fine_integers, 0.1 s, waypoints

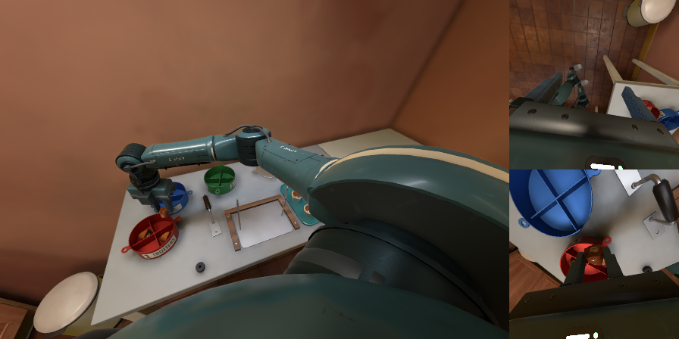R 538 -77 103, 0 0 -100, -73 -68 0, 33. L 355 339 237, -1 0 -100, 86 -52 -1, 110. Base. Head -44 42. Camera 89 -59 573, 53 -52 -67, -70 -71 0
53752,-7725,10283,-28773,12524,55,3339,35495,33910,23749,-27321,-15417,65,11000,0,0,0,-7743,7283

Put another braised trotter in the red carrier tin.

54992,-4742,9483,-28504,13002,-122,3243,35545,33896,23735,-27368,-15398,14,11000,68,17,6,-7719,7272
